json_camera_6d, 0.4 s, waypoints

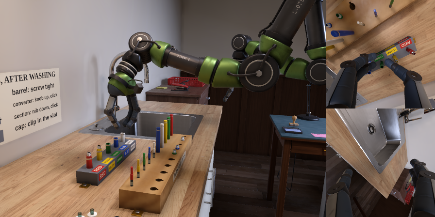R 257 -104 1359, -58 58 57, -53 -80 28, 126, tips 0 -75 146, 12 74 147, -12 74 147. L -123 44 855, -3 98 20, -76 11 -64, 17, tips 0 18 145, 12 -17 147, -12 -16 147. Base. Camera 365, 2 -98 -20
{"right": {"position": [0.257, -0.104, 1.359], "rotation": [-0.623, 0.139, -0.770, -0.527, -0.802, 0.282], "gripper": 0.126, "thumb": [0.000, -0.075, 0.146], "index": [0.012, 0.074, 0.147], "middle": [-0.012, 0.074, 0.147]}, "left": {"position": [-0.123, 0.044, 0.855], "rotation": [0.649, 0.170, -0.742, -0.760, 0.109, -0.640], "gripper": 0.017, "thumb": [0.000, 0.018, 0.145], "index": [0.012, -0.017, 0.147], "middle": [-0.012, -0.016, 0.147]}, "base": [0.000, 0.000, 0.000]}

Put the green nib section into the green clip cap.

{"right": {"position": [0.256, -0.104, 1.359], "rotation": [-0.622, 0.140, -0.770, -0.527, -0.802, 0.281], "gripper": 0.126, "thumb": [0.000, -0.075, 0.146], "index": [0.012, 0.074, 0.147], "middle": [-0.012, 0.074, 0.147]}, "left": {"position": [-0.011, 0.039, 0.867], "rotation": [0.805, 0.134, -0.578, -0.593, 0.138, -0.794], "gripper": 0.018, "thumb": [0.000, 0.018, 0.146], "index": [0.012, -0.017, 0.147], "middle": [-0.012, -0.017, 0.147]}, "base": [0.000, 0.000, 0.000]}
